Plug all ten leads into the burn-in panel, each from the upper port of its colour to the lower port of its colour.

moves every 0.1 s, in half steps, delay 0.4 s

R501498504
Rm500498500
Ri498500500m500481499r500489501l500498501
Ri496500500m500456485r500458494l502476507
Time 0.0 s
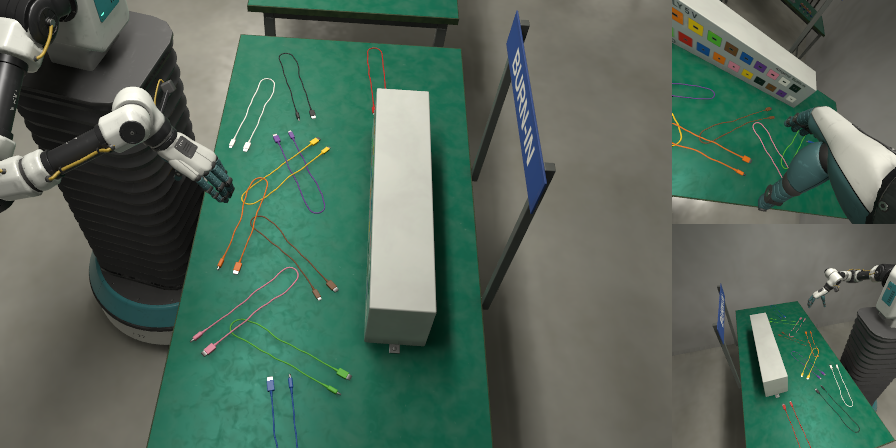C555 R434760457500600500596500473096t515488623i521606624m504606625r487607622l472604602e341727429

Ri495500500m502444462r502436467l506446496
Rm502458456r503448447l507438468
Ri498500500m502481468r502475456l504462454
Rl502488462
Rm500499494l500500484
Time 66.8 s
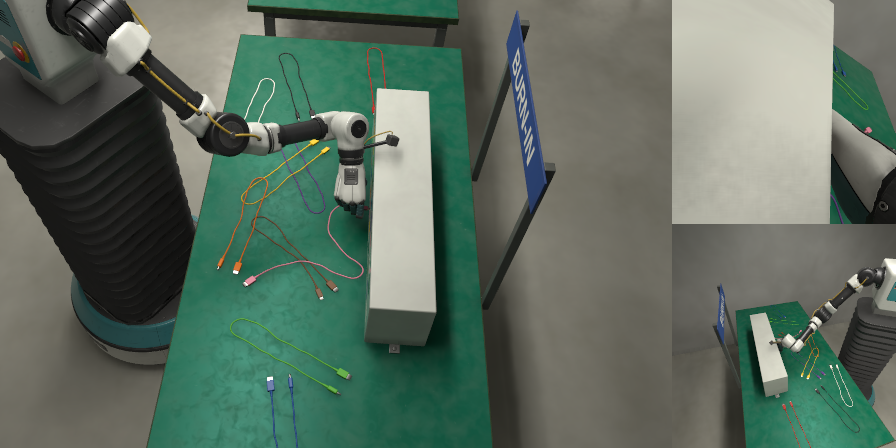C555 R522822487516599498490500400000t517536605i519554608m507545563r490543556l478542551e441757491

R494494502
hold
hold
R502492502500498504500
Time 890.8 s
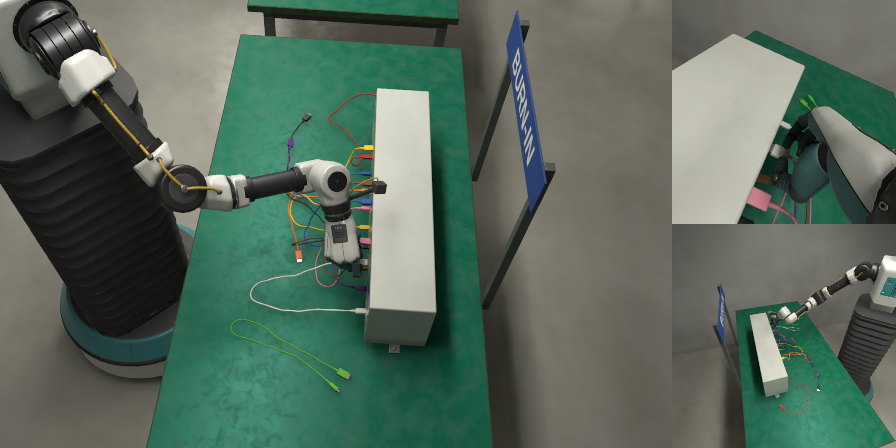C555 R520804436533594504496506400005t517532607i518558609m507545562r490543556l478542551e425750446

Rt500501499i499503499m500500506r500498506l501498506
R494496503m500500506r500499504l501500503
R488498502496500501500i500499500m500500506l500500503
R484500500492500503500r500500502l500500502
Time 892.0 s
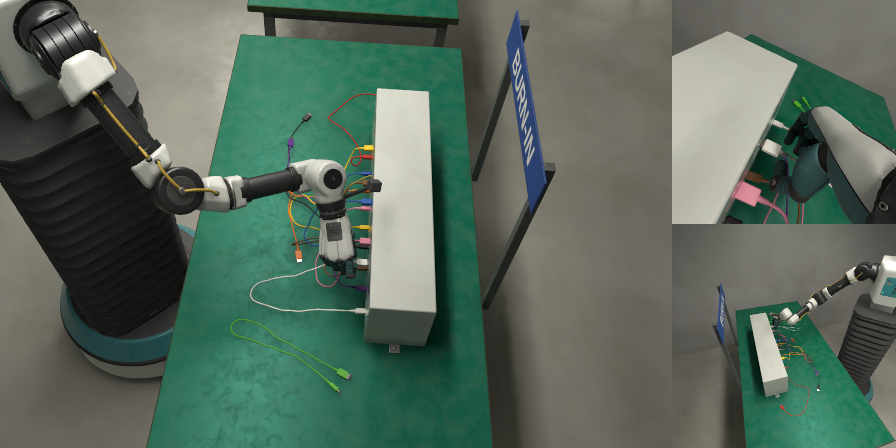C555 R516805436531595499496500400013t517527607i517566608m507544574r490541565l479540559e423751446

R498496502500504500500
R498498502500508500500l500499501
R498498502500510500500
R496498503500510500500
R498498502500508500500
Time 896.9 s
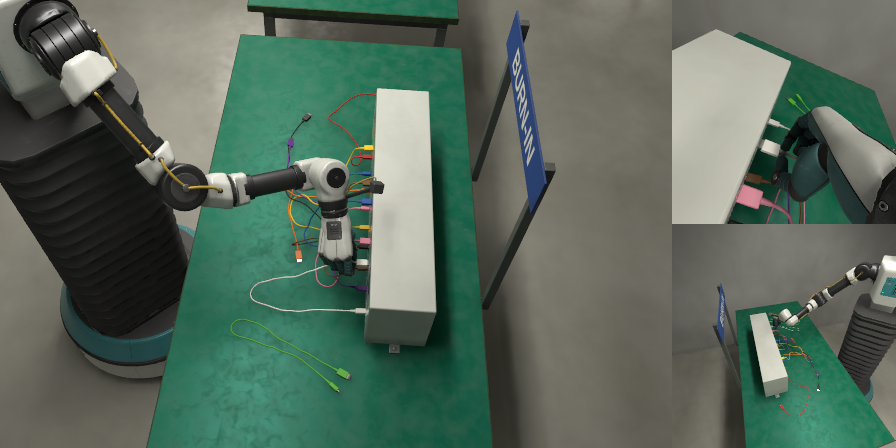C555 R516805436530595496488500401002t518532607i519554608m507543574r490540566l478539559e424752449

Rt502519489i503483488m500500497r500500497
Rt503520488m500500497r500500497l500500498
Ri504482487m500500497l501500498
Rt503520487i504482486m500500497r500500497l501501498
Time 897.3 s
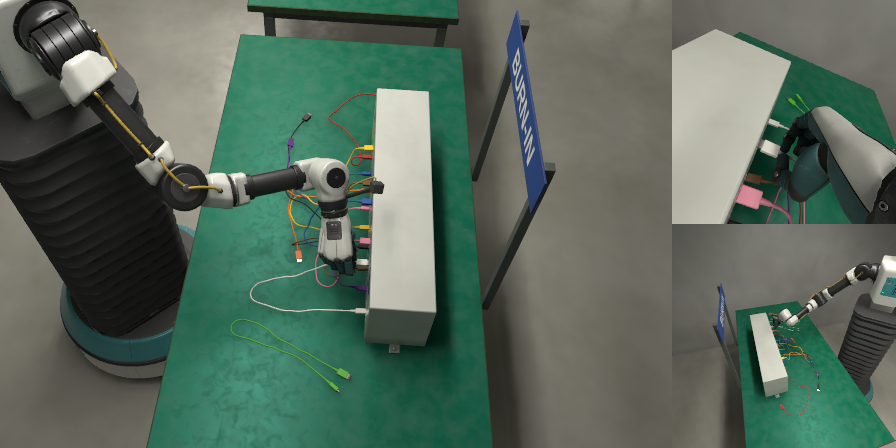C555 R516805436530595496488500401000t518536605i520552607m507543573r490540564l479539558e424752449

Rt503521487i504481486m500500497l500501498
Rt503521486m500500497r499500497l500500498
R500496500i505481485m500500497r499501498l500500498
R502494500500500502500
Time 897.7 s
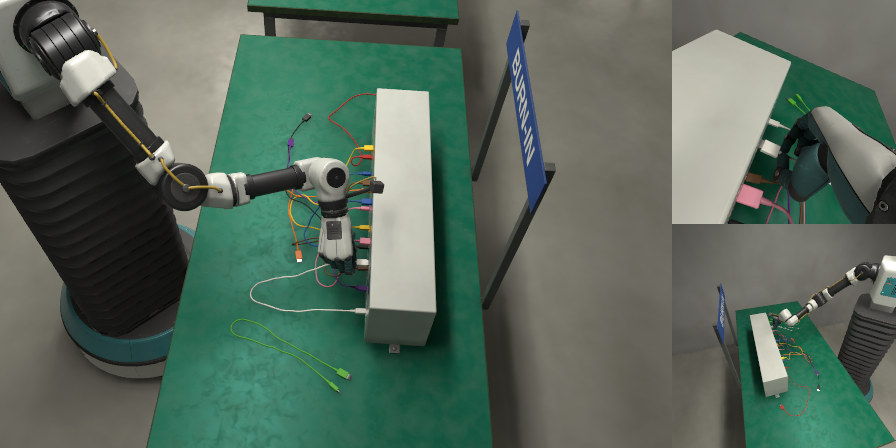C555 R516805436531595496488500401000t518537606i519551608m507543569r491540561l479539555e424752449

R504492499501500504500t503522486m500501498r500501499l500501499
R506492499501502504500
R508490499501500504500
R510490501501500504500i505480484m500501499r500501499l500501499
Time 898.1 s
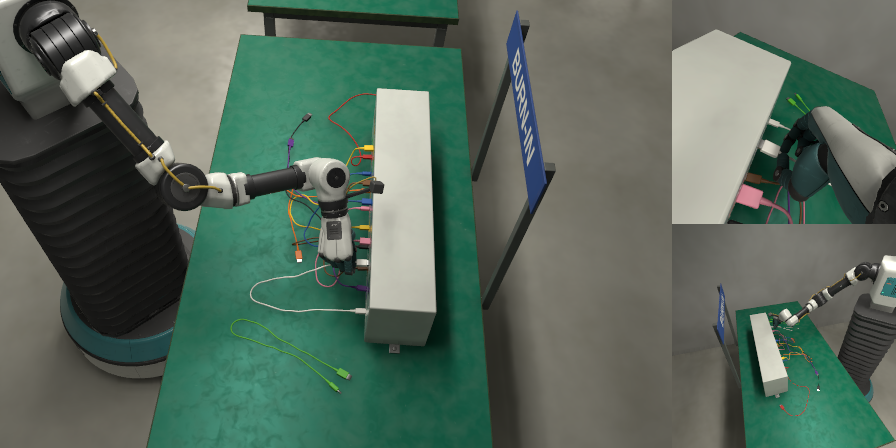C555 R516805436530595496488500401000t517537607i519551608m507543565r490541558l479540552e424752450

hold
hold
Ri505480483r500501499
hold
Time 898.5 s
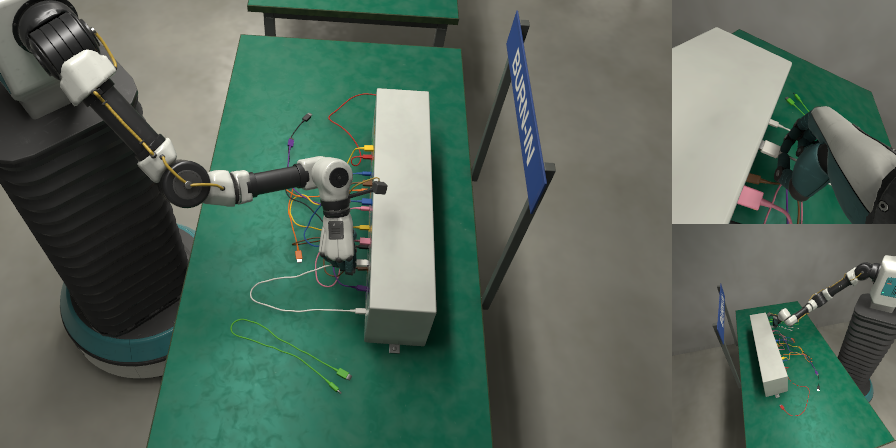C555 R516805436527596496488500401000t516537607i519552609m507544563r490541557l478541552e426752451

hold
R509492503500502502500
R510490502503502504500
R511492504506504499500
R513494504507506495500
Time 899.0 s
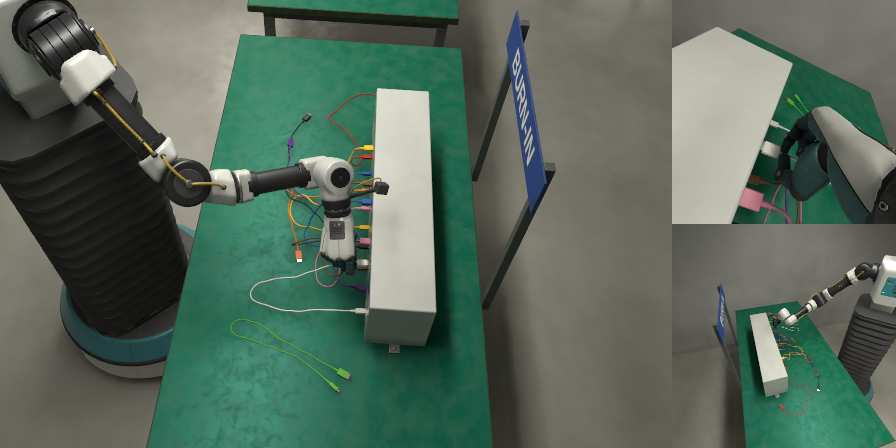C555 R516805436526596496487500401000t516538607i519552609m507545563r490542556l478542551e426751452

R512496502501502492500
R514494502493496493500
R514494502488492498500
R514490502490492503500
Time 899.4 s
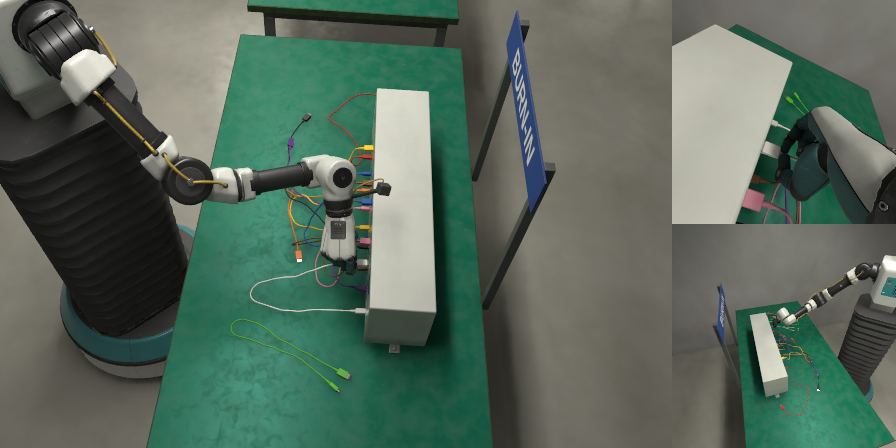C555 R516804436525597498485502401000t516538607i519552609m507545563r490543556l478542551e427751452

R514490502499498506500
R517490504505504503500
R517490506506504499500
R515492506503500493500
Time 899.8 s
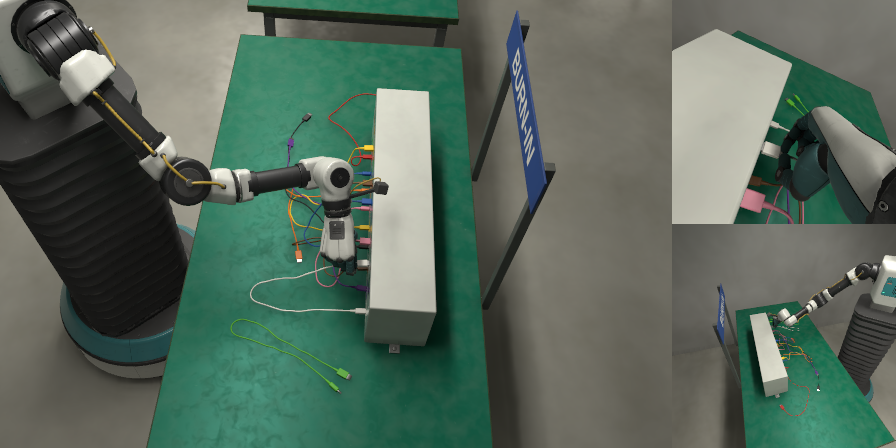C555 R517805435527596495487498401000t515538607i519552609m507545563r490543556l478542551e427752453

hold
R511492504
hold
hold
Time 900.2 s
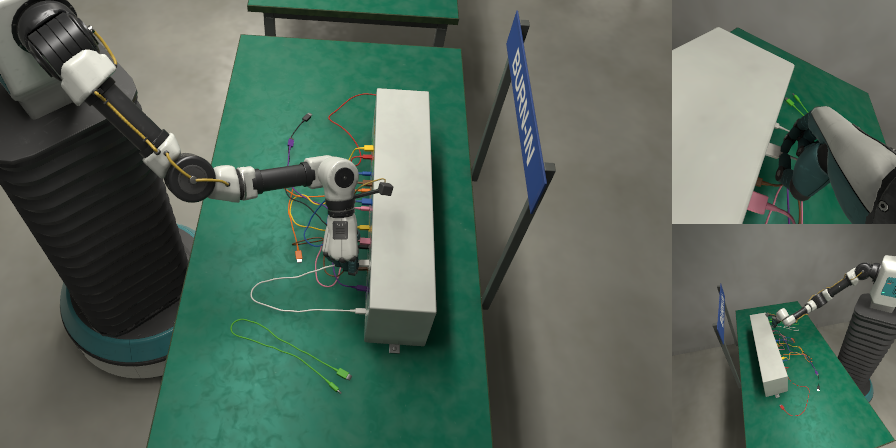C555 R517805435524597496486500401000t515538607i519551608m507545563r490543556l478542551e429751455

R513490506500502500500
R515490506
R515490506500498498500
R517492504499494494500
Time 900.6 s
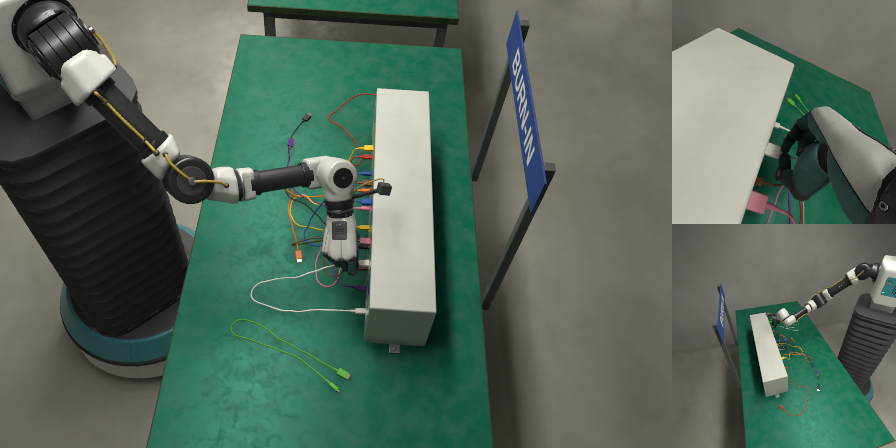C555 R517805435526596496486500401000t515538607i519551608m507545563r490543556l478542551e428751454

hold
R517490504500500498500
hold
hold
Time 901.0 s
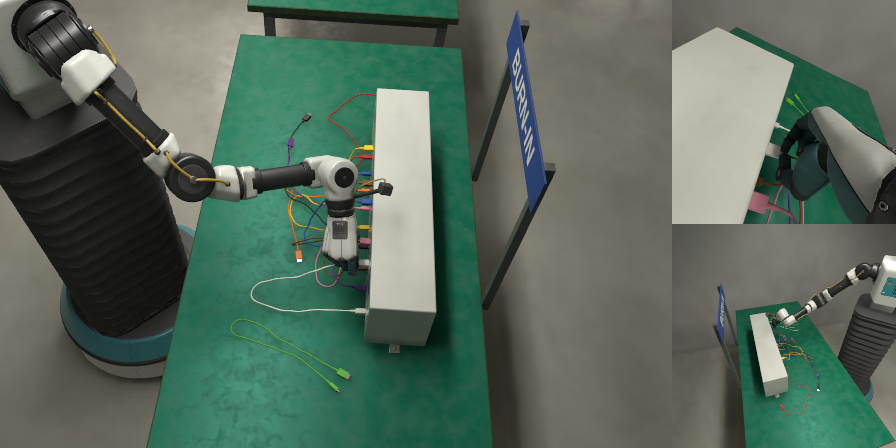C555 R517805436525597496485500401000t515538607i519552608m507545563r490543556l478542551e429751455

hold
R513492504
R507494503
R502494502
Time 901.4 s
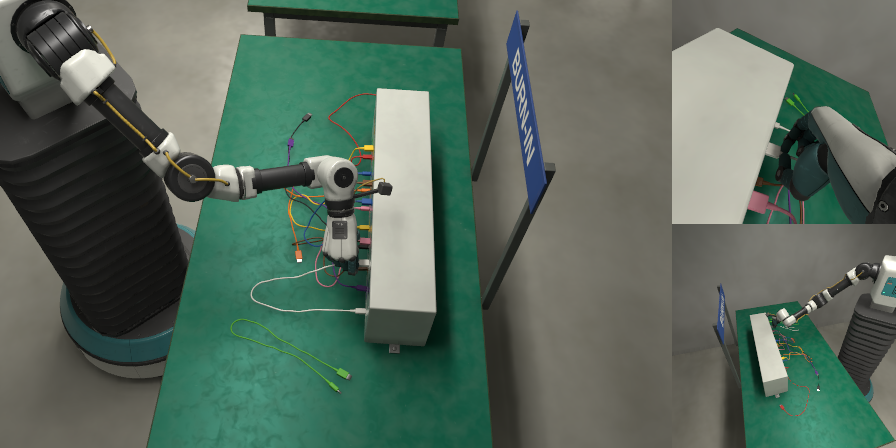C555 R517805436525597496486499401000t515538607i519551608m507545563r490543556l478542551e429751455

R498496502
R496496503
R494496501
hold
hold
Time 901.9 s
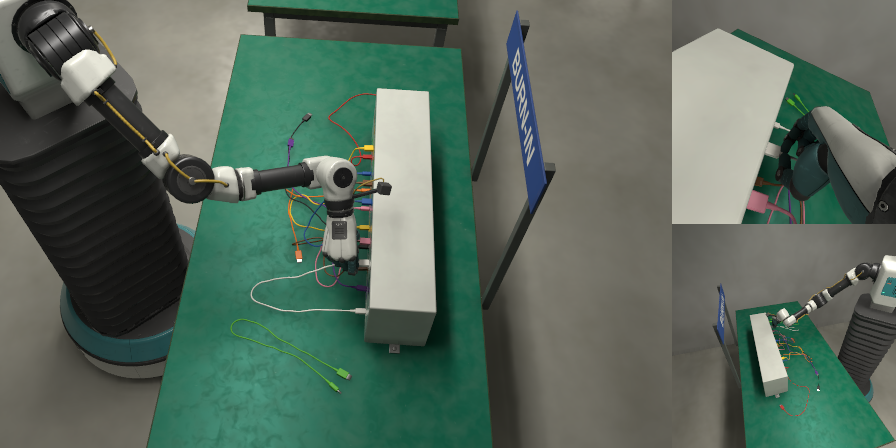C555 R517805436526596496486499401000t515538607i519551608m507545563r490543556l478542551e428751454

hold
Rt504514490i503488489m500500502r500499502l500499501
Rt502501497i500503497m500499506r500498506l501498505
Rt501490500i498514499m500497508r500497507
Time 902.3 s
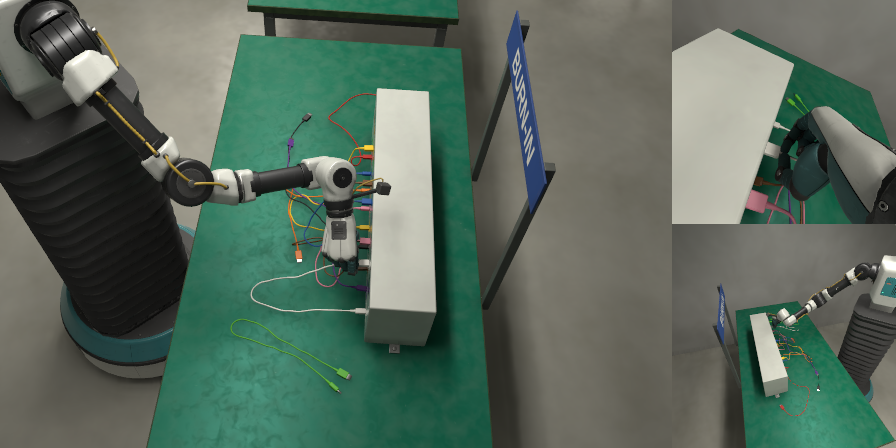C555 R517805436527596496486500401000t516538607i519551608m507545563r490543556l478542551e427751452

Rt501488501i498516500m499499508r500499507l501499507
Rt501487502i498514501
Rt500495500i499505501m500501504r500501503
Rt500500499m500500502
hold
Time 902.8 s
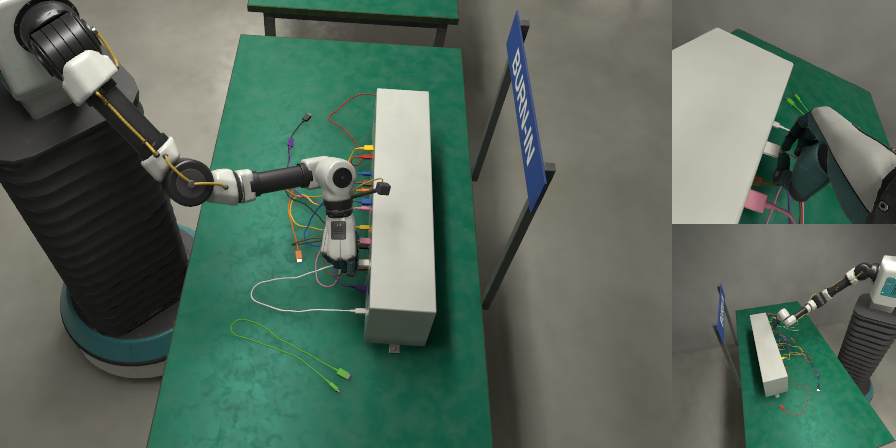C555 R517805436526596496486500401002t517534606i518559607m507543569r490540562l479540555e427751452

R492486501499498496500
R484478502499496492500
R478478503498492486500
R478486503499488482500
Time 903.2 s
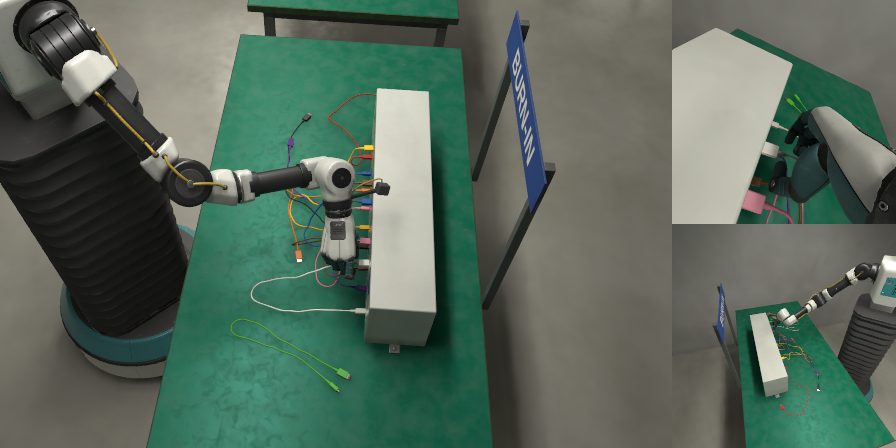C555 R517805435527596496486500401015t517526606i517568608m506544574r490541566l479540559e427751452

R482490503499488482500
R486494504500492486500
hold
R496496503500498498500
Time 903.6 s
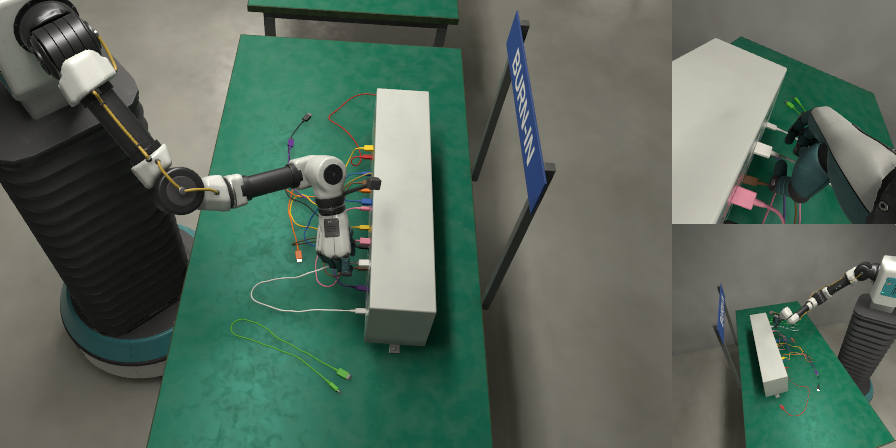C555 R514802436533594496490499400014t517527606i517568608m506543574r490541566l479540559e423750445

hold
hold
hold
R491486520500494502500t500499500
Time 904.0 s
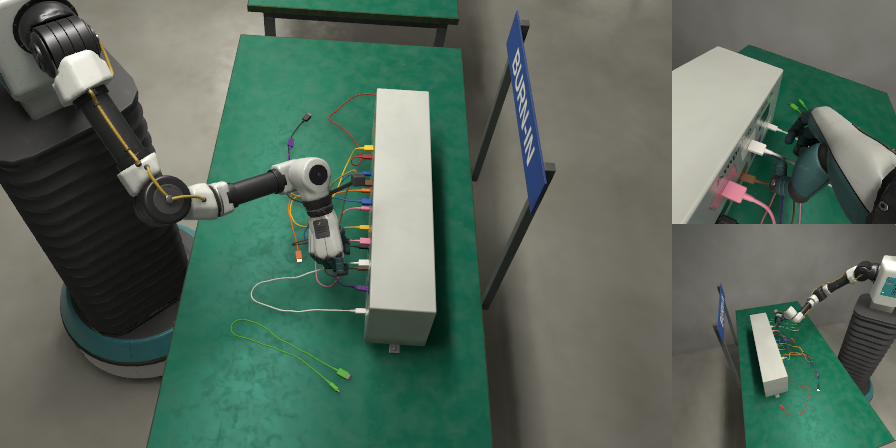C555 R512801436541591498495500400014t517527606i517568608m506543574r490541566l479540559e418748437

R480474539501484504500t500498500i500501499
R467468564499474504500
R459474577499468506500i500501500
R454488588499466508500
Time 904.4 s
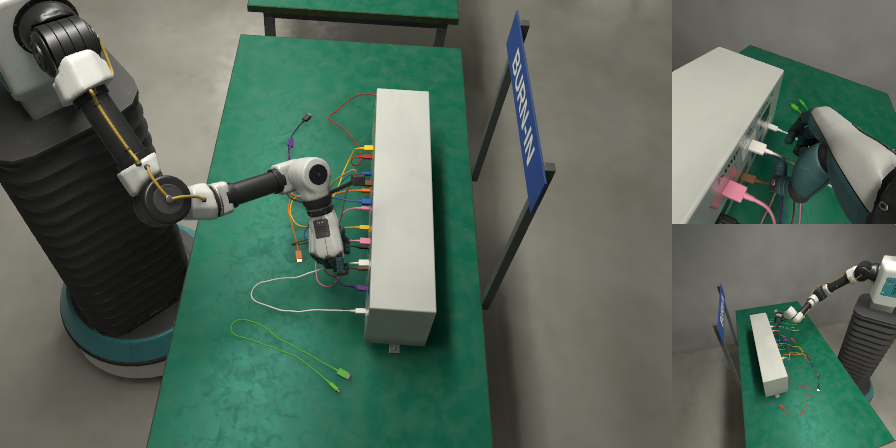C555 R512801436541591498496500400014t517527606i517568608m506543574r490541566l479540559e417748436

R455504590499466508500
R457518589499466508500
R458528587499466506500
R460540583499466506500
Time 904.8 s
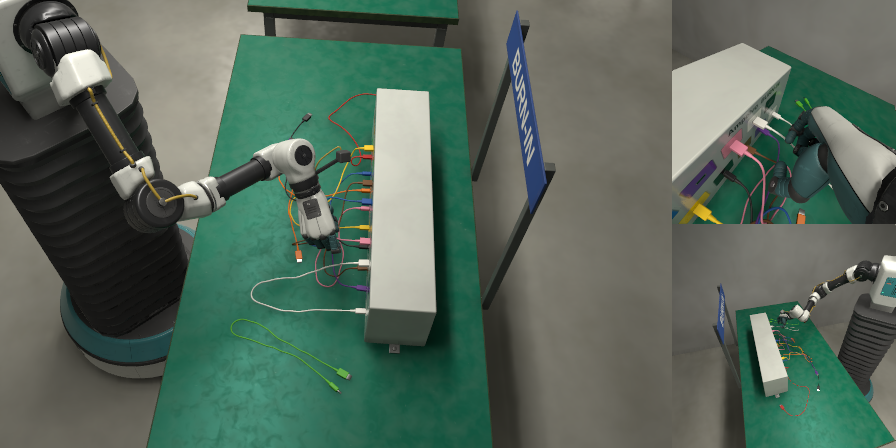C555 R506796450537593505514499401016t517525606i517569608m506543574r490541566l479540559e415745432

R463548574497470507500
R472546557499478504500
R482534541498486502500
R489518522500492500500
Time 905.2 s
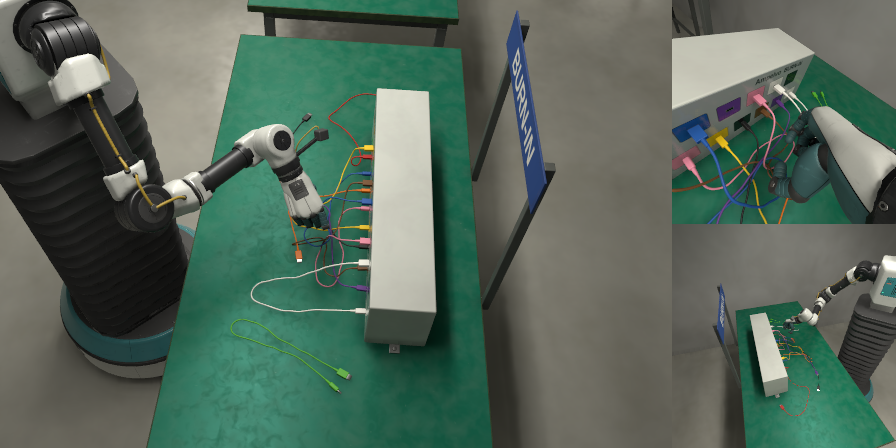C555 R496801468530594512537500407016t517525606i517569608m506543574r490541566l479540559e407755438

R495506509500496500500
hold
hold
hold
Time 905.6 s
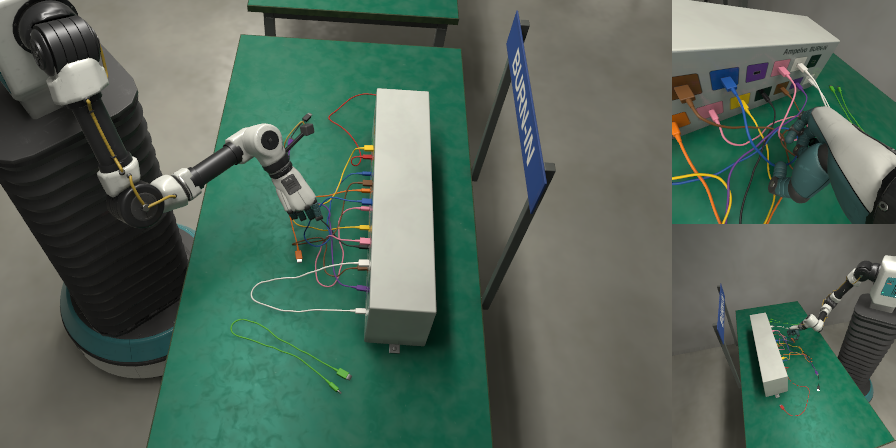C555 R491809478526596514550499414016t517525606i517569608m506543574r490541566l479540559e398766448

B500501504
B499502515
B497503530
B495505545
B493506557
